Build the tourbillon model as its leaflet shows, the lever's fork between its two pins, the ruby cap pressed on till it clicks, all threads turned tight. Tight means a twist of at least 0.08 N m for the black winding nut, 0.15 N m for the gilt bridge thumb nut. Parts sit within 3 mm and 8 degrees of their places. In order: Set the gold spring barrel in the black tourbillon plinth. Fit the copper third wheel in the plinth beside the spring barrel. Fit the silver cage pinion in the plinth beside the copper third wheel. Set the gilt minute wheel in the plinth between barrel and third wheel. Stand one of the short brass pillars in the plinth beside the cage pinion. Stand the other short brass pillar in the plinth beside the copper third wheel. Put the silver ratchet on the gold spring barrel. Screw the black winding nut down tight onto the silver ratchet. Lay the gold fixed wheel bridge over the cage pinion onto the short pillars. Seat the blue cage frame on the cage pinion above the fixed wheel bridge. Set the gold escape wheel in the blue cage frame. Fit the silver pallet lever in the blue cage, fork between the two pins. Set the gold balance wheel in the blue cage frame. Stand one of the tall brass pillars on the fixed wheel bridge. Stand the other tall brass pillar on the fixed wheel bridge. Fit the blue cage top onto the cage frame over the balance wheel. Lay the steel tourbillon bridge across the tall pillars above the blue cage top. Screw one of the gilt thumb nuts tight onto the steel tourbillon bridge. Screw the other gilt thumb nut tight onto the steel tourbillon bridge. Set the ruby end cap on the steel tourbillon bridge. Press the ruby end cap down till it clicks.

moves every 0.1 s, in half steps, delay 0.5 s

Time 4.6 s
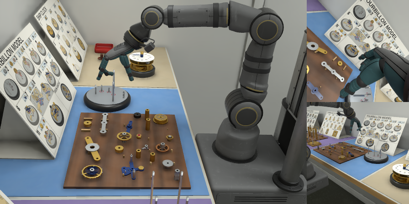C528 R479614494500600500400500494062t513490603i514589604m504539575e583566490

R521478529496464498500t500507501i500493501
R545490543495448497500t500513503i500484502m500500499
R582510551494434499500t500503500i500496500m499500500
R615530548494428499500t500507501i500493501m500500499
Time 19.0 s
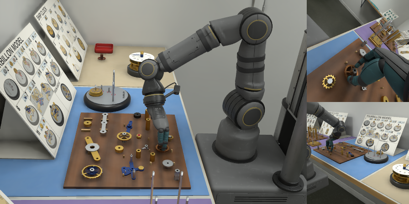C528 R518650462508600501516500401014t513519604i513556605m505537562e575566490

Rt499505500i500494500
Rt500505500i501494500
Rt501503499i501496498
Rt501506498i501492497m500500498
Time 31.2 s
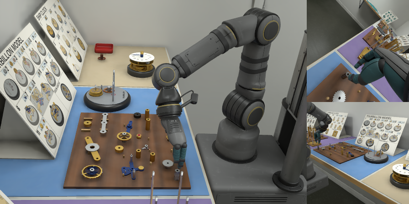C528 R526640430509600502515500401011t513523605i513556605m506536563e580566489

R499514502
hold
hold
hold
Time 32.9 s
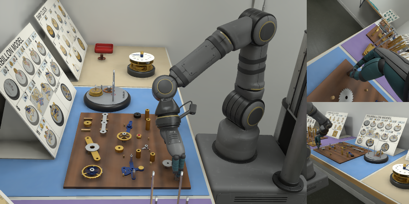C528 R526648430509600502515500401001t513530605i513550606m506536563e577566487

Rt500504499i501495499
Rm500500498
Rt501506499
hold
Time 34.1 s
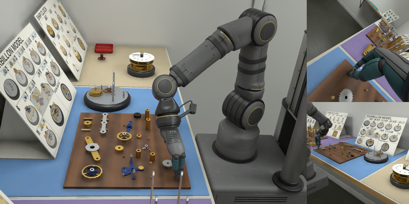C528 R526646430509600502515500401000t513530605i513550606m506537557e577566488

R388416566498536499500
R375442587500534500500
R375462600500534500500t501506498
R384478616500534500500t501507498i500494498
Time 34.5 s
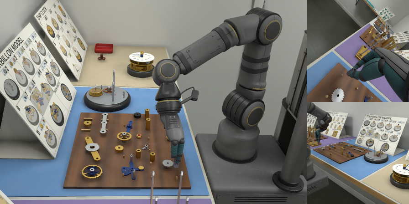C528 R524635431508600501508500400000t513530605i513550606m506537557e581566490

R399488628500536500500i501493498
R418494642502538501500t501508497i501492497m500500499
R437498654502542501500m500501498
R451500661502544501500
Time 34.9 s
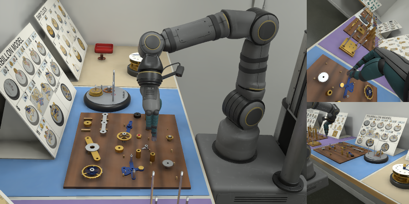C528 R505622442509600499487500401000t513530605i513550606m506537557e576566489

R456500664500546500500i501493498
R458500665500546500500
R459500663500546500500
R459500663502546501500t501507498i501493498e453512509
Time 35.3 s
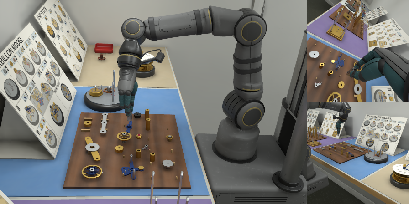C528 R491620463509600497467500406000t513531605i513549605m506537556e570567489

R459500663502546501500t501506498i501494498
R459500663502546501500i501493498
R459500663502546501500t501507498i501492498
R460500657502546501500
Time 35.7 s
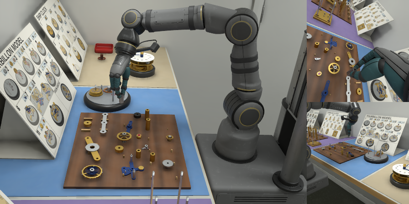C528 R484620488508600494445499416000t513531604i513550606m506538555e566567491

R465502648502544501500
R481504625500542500500
R499508598500538500500
R508512563500528500500
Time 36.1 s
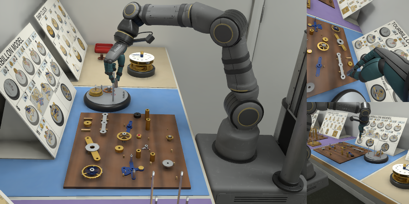C528 R478620510506600493428500430001t513531604i513550606m506538555e559569492

R508516533502518501500i501494498
R504514513t501505499i500496499
Rm500499501
Ri501495498m500499502
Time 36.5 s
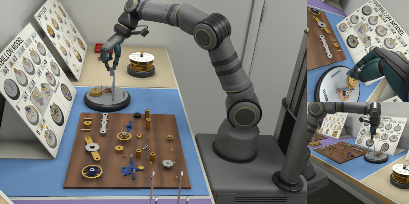C528 R473621534505600492413500451001t513530605i513549606m506538555e548575499

hold
hold
hold
hold
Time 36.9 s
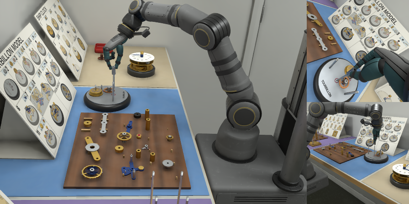C528 R474623538504600492409500458001t513530605i513550606m506538555e549575499

hold
R500500500
hold
hold
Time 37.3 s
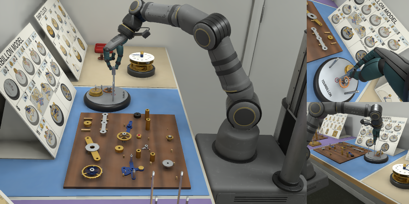C528 R474623538504600492409500458001t513530605i513550605m506537556e549575499

R500500500
R500502500
R502506501
R500508500
R499508502
R499508502
R499508502
R500510500
R500508500
hold
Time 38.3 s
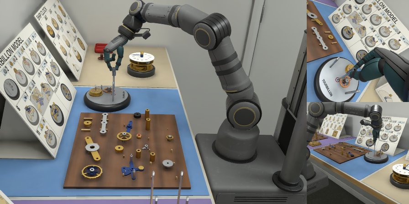C528 R474624538504600492409500458001t513530605i513550605m506537557e549575499

hold
hold
R500510500
R500522500
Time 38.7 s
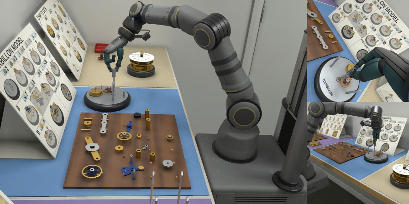C528 R474626538504600492409500458001t513530605i513550605m506537557e549575499

R500538500
R500548500
R500554500
R500556500
R500556500
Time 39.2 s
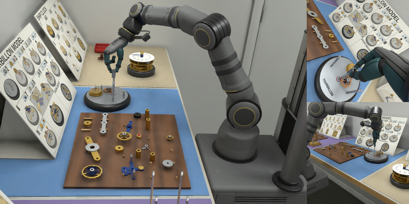C528 R474627538503600492409500458001t513530605i513550605m506537557e549575499

R500556500
R500546500t501506498
R500534500i501494498
Rt501505499i500495499
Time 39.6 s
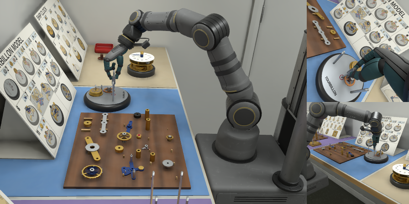C528 R474635538503600492409500458001t513530605i513550605m506537557e548575499

hold
hold
hold
hold
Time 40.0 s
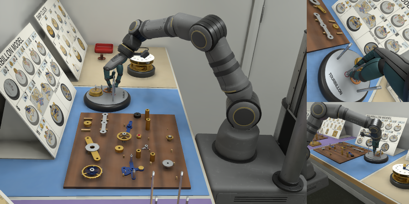C528 R474643538504600492409500458000t513531605i513550605m506537557e546576500

Rt501502499i501497499
R500498500t500499500i500499500
Ri500501500
R500496500t500498500i500502500
R500488500t500498500i500502500
R500476500t500497500i499503500e499498493
R498454499t500492500i499507500m500500502
R498436490t500487499i500512499
R497438453500496500500t500490499i500508499
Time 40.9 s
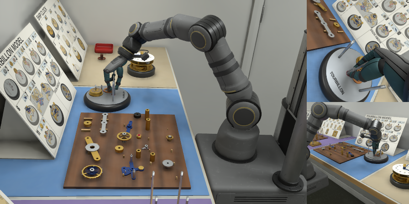C528 R474643538504600492409500458002t513529605i513551606m506537557e546576500

R495454408500490500500m500500502
R502476369502486501500i500501500m499500504
R511490346502484501500
R520496337502482501500
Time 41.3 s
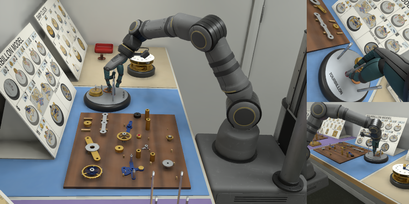C528 R474640538504600492409500458008t513526605i512555606m506537557e546576499

R526498336502482501500m500500501
R526498336502482501500
R527500337500484500500
R536502341500484500500
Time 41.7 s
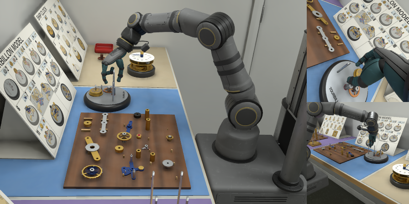C528 R474632525503600493411500454021t512516604i513563605m505536561e556571493

R545506350500486500500
R552518372502486501500
R550530398500488500500
R536538433500492500500
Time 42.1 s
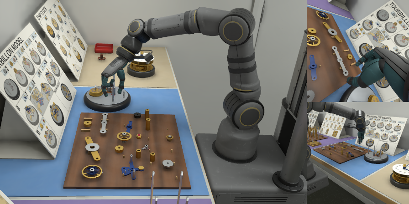C528 R478632499503600495416500446022t512516604i513563605m505536562e569567491

R521538464500494500500
R510528485
hold
hold
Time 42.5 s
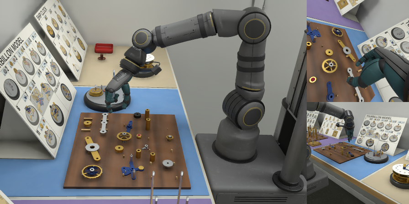C528 R484633479503600496420500441022t512516604i513563605m505536562e576566492

hold
hold
R499512502t500502500i500498500
R499524502t500504500i500495500
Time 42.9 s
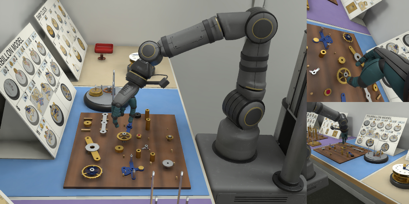C528 R489639470503600496422500437022t512516604i513563605m505536562e579566492

R499538502
R497542501t500504500i500495500
R499538502t500503500i500495500
R499526502t500503500i500495500
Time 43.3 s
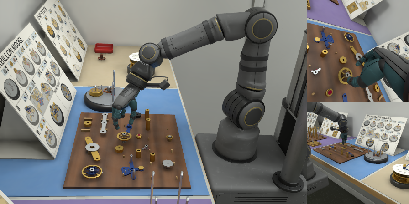C528 R489640470503600496422500437021t512516604i513563605m505536562e579566492

Rt500503500i500495500
Rt500503500i500495500
Rt500503500i500495500
Rt500503500i501495500
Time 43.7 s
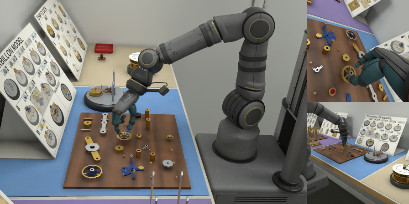C528 R489646470503600496422500437014t513521604i513557605m505536562e577566491

Rt500504500i501495500
Ri501494500
Rt500504500i500498500
Rt500502500i500500499
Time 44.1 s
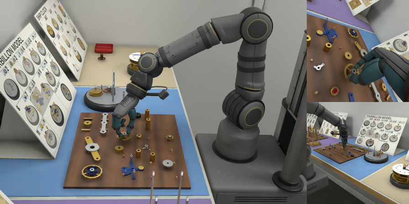C528 R489647470503600496422500437008t513524604i513552605m505536562e576566491

Rt500503499i501494498m500500499
Rt500504499i501492498m500500497
Ri501492498
R500488500m500500497
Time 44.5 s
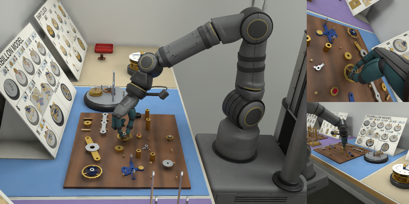C528 R489647470503600496422500437003t513527604i514548606m505536562e576566491

R499474502500502500500t501505499m500500497
R495450506500508500500
R485432517500516500500t501506498m500500498
R461428545500528500500
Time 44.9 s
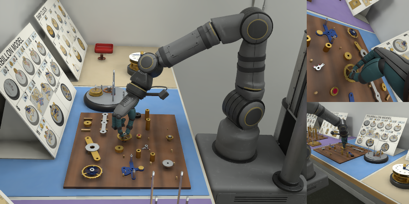C528 R489647470503600496422500437002t513527604i514547606m505537561e576566491

R440436577500538500500
R427456607500546500500
R425474625500552500500
R433488639500556500500
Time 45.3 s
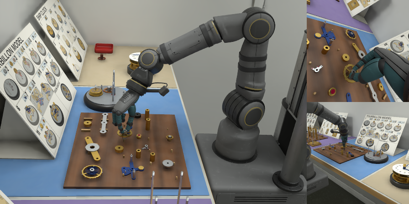C528 R489643470503600496421500439002t513527605i514546606m505537557e577566491

R444494649500560500500
R451498653500562500500
R457500655502562501500
R457500655502562501500
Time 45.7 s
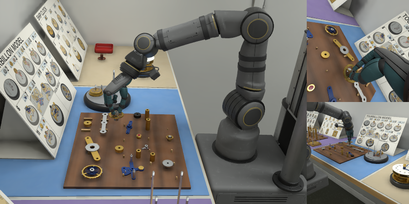C528 R479633484502600495409500459002t513527604i514546606m505537557e575566491

R457500653502562501500
R459500650502560501500e426524500
R465502639502558501500
R477504621502552501500
